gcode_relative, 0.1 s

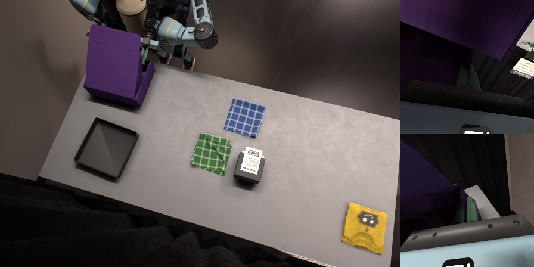R 565 -135 971, 100 -6 -1, -6 -99 -14, 3. L 546 118 950, 100 8 -2, -8 99 -14, 2. Base. Camera 1167 643 2142, -28 -12 -95, -28 96 -4

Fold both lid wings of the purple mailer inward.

T1 G91 G1 X0.0 Y0.0 Z0.0 A0.0 B0.0 C0.0 S0.0
T2 G91 G1 X-2.0 Y-1.1 Z1.0 A1.1 B-0.1 C0.0 S1.0
